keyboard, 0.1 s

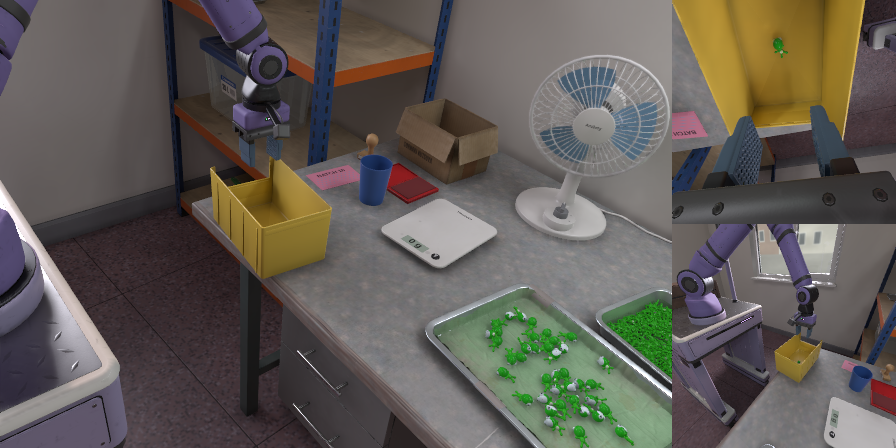R -93 563 1020, 1 100 -1, -80 0 -60, 46. Camera 746, 5 57 82, 100 -9 0

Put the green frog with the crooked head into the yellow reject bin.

> a1 r2 w1
